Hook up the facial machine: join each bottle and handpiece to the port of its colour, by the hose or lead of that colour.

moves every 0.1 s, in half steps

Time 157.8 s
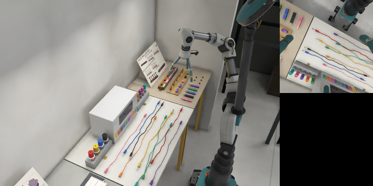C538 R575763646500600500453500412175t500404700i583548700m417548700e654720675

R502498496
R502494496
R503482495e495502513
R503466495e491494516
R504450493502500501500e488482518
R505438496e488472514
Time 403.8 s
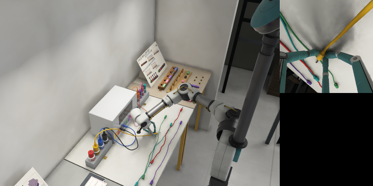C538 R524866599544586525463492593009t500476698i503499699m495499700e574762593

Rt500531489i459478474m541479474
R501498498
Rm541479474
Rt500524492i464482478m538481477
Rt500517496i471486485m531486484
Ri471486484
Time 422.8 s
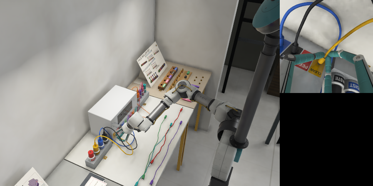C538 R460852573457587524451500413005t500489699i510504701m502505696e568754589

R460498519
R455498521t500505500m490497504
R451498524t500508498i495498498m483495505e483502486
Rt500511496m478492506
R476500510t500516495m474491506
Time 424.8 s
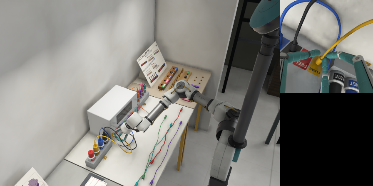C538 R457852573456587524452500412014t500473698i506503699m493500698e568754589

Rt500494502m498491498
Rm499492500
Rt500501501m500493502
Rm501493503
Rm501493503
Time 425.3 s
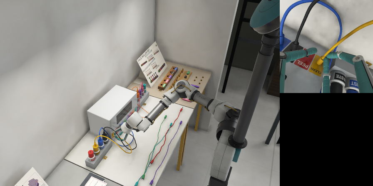C538 R457852574456586524452500412018t500467700i506504700m495503700e568753589

R503500506
Ri499499500m498493499
Rm497493496
Rm491495497
Rm489495497
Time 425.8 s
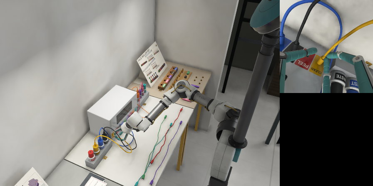C538 R458852574456586524452500412019t500467700i506504700m494504700e568753589

R504496505m491494496
R513476498m493492498
R525452491m497492501
R545422484500510500500m504499504e527452521
R564400482500518500500t500501499m507504502e537436524
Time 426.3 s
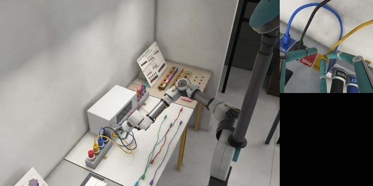C538 R461847574456586525451500413022t500467700i506504700m488497699e571750591

R577390487500528500500m506505501e541432525
R587386495500534500500m503504500e549432527
R597388509499542502500e557438529
R606398523499546502500m501501500e564444530
R610420545499548502500e572462534
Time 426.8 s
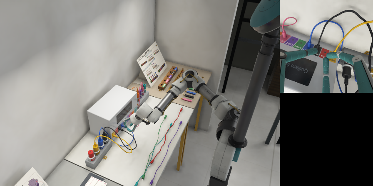C538 R478825575462586534432498427017t500468699i506503700m494503700e581737596

R613444565499550502500e577472535
R609470584499550502500
R607486596499548502500
R606498603499546502500
R604502606501546503500e591512533
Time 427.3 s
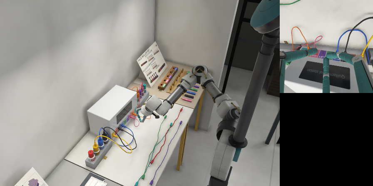C538 R500819592473586544412496453017t500468699i506503700m494503700e597735604

R604504606501546503500
R602504605501546503500
R603506603499544502500
R602508605499544502500e588518518
R602518605499546502500
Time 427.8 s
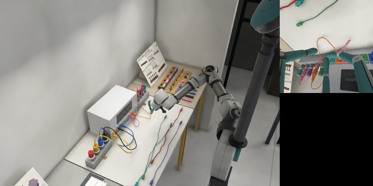C538 R521820614486586549402494482017t500468699i506503700m494503700e616738609

R597530602499550502500
R586560589499550502500
R572586577501552503500
R555612562501550503500e492540502
R542624548501546503500e477544501
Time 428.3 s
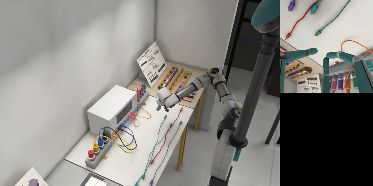C538 R539833632502586551402492516017t500468699i506503700m494503700e624744611

R530624537501540503500e470556500
R523614528501536503500e473566499
R520594522501530503500e476556498
R517572516499524502500
R511544508
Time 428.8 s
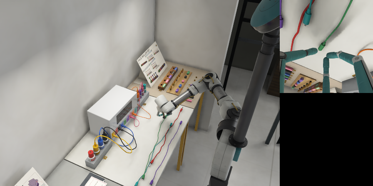C538 R544855639513586549409491539017t500468699i506503700m494503700e618754611

R505522503
hold
hold
hold
hold
R504508505
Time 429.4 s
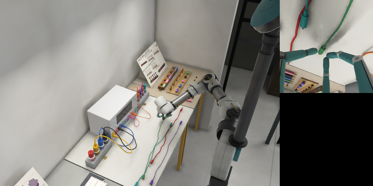C538 R545858639514586548410491542017t500468699i506503700m494503700e618755610

R509522514500498500500
R512534520
R511538522502496501500
R508536515
R504530509
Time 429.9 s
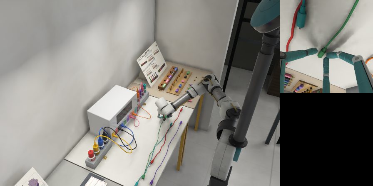C538 R546864643513586549409491541017t500468699i506503700m494503700e618758610

R501518503
R501510498500500500500
Rt500501501
hold
hold
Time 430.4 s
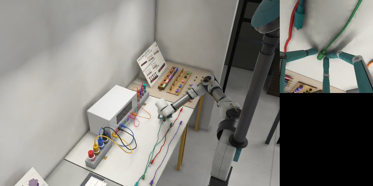C538 R547866644514586549409491540017t500469699i506503700m494503700e617759610

hold
Rt500503500i497498500m503499500
Rt500505500i496498500m504498500
hold
Rt500505500
Rt500505500
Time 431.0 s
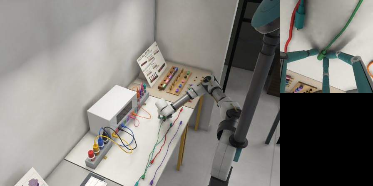C538 R547866644514586549409492541013t500472699i504502700m494502701e617759610

hold
Rt500505500
Rt500505500
hold
Rt500505500
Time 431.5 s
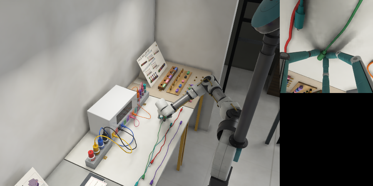C538 R547866643514586549409492540011t500476699i504502700m494502701e617759610

R500504500t500511497i484491493m517492493
R500498500t500523492i470483483m531484483
R500488500t500532487i459477473m542478473
R501470498498504508500
R503452499494510515500t500526491i463479477m538480477
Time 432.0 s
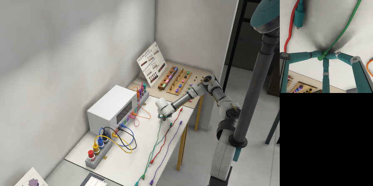C538 R546865644512587548409490541005t500481697i503502700m496501700e618759610

R505432498489516524500t500519494i471483483m531484483e558472506
R505420498484520530500
R504406500481524535500
R504400500480526537500
R506398501481528540500
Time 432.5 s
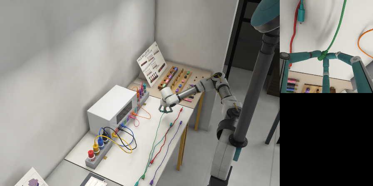C538 R546849644499593537420477556006t500480698i503502700m496501700e633753611

R506398501481528540500
R503402504479528539500
R494406506479528539500
R484414512479528539500
R475422516480528541500
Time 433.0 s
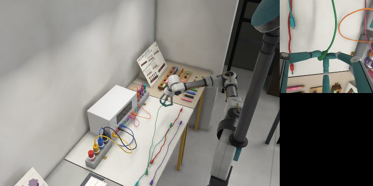C538 R544831645480594526441467573006t500480698i503502700m496501700e648751610

R465432522480528541500
R455442528480528541500
R443450533479528539500
R434460537479528539500
R428464541480528541500
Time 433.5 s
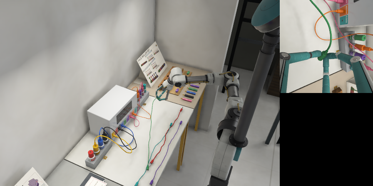C538 R533821651459589519465466587006t500480698i503502700m496501700e651750609

R427468542480528541500
R424468543480528541500
R424470541480528541500
R420470543481528540500
R420472543481528540500
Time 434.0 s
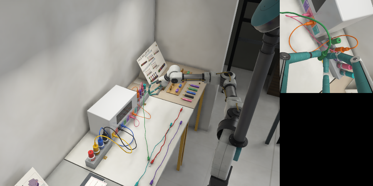C538 R516814660439578517492473596006t500480698i503502700m496501700e645751610

R417476544480528541500
R418484542480528541500e453498507
R422494540482528542500
R428502536483528541500t500521493i468481481m532482481
R438510530483526536500t500519494i470482483m531483483
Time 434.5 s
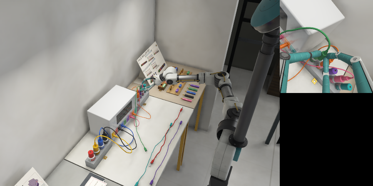C538 R499812669424561520516488598006t500480698i503502700m496501700e636752611

R446518523485522533500
R457520517488518527500
R464518512490514522500
R477510506494510515500
hold
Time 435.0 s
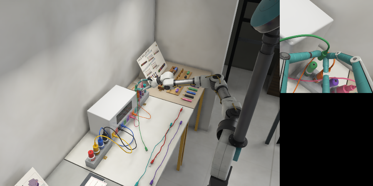C538 R490815673417550524527499596006t500480698i503502700m496501700e630757611

hold
R501498494
hold
hold
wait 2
R501496489
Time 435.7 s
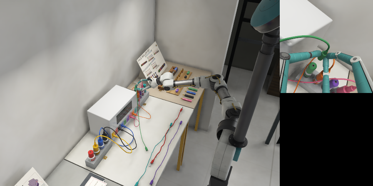C538 R490815673417550525528500596006t500480698i503502700m496501700e629757611

hold
hold
hold
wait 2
Re501516498
Re501530498
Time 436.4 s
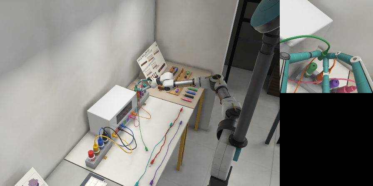C538 R490815673417550525528500596006t500480698i503502700m496501700e630758611

Re505542496
Re506546494
Re504550493
Re498546495
Re497546494
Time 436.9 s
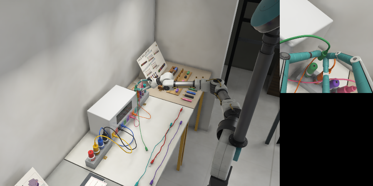C538 R490815673417550524528500596006t500480698i503502700m496501700e631767610

Re495546493
Re494552490
Re493556487
Re490558485
Re488558484
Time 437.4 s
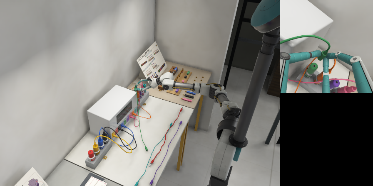C538 R490815673417550524528500596006t500480698i503502700m496501700e631776608

Re484560483
Re481560481
Re478562477
R502502496501502498500e475560475
R498520495506502494500e473550479
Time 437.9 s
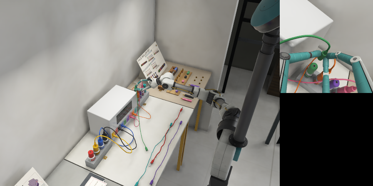C538 R490815673417550524528500596006t500480698i503502700m496501700e628788604

R497540494510502490500
R497550494
R498548495507500495500
R500536496504500497500
R502524496
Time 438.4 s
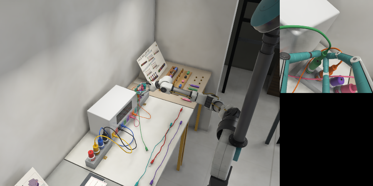C538 R489824672419552527528494596006t500480698i503502700m496501700e625794602

R502516496
R500514496500504500500
R499512493500518500500
R500514491500528500500
R500518491500526500500t500523492i466481480m534482480
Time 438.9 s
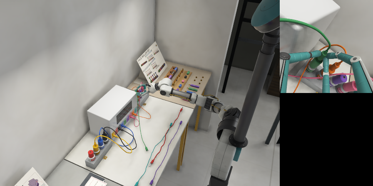C538 R490827672421552533535494594006t500480698i503502700m496501700e625797600

R500522496501514498500t500526491i462479477m537480477
R501526503501490498500t500529489i459477473m540478474
R502528508499472497500
R504528514499458497500
R501526514499456497500
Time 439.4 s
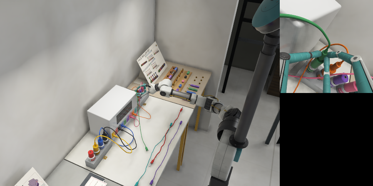C538 R489828673419551529529493595005t500481697i506501700m500501699e624796601

R501526510499466497500
R502526505499484497500e484480509
R503526499500508496500
R504522493500526496500
R503510490500526496500
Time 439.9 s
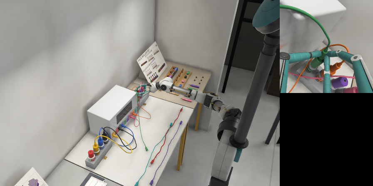C538 R489829673417551522521493597007t500481697i508500701m502501698e624791603

R501500489i454478472
hold
R500500496
hold
hold
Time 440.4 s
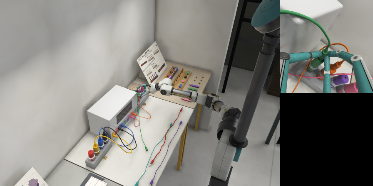C538 R490828673419552528529494596006t500481697i508501701m502501698e626793602

hold
R501502498
R502502501
hold
R501502503
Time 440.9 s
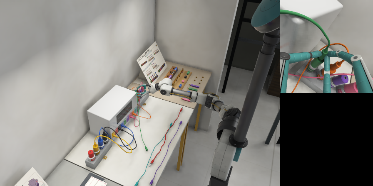C538 R489828673419552528528493596006t500481697i508501701m502501698e625793602

hold
hold
hold
R502502501492500502500
R504502502483500507500
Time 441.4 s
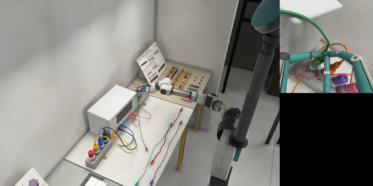C538 R489828673419552527528496596006t500481697i508500701m502501698e625792602

R505502503476500510500
R505504503476502510500
R506506501482508508500
R504510497488512505500
R503512495493516501500
